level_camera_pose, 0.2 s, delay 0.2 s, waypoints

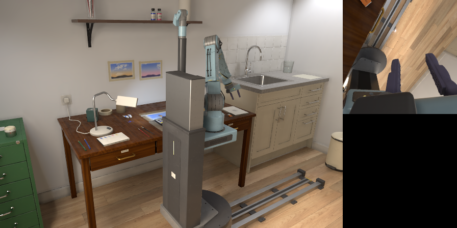R 484 535 1937, 40 91 -8, 91 -41 -12, 41. Base. Camera 731, 0 33 94, 100 -1 0
R621634734540591492591459488041 B500500500

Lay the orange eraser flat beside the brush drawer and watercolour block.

R619656746509600504599491509041
